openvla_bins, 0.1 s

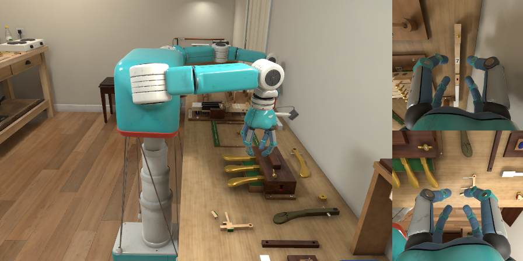R 171 53 848, -3 91 41, -70 28 -66, 36, tips 0 -25 123, 25 0 123, 0 24 123, -24 0 123. L 425 -191 1721, 5 91 41, 70 -33 64, 49, tips 0 31 123, 31 0 124, 0 -31 123, -31 0 123. Base. Camera 1460, 2 -91 -41

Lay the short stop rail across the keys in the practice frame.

128 128 128 128 128 128 73 128 128 128 128 128 128 128 128 128 128 128 128 128 132 130 127 128 128 100 128 128 128 128 128 128 128 128 128 128 128 128 128 128 128
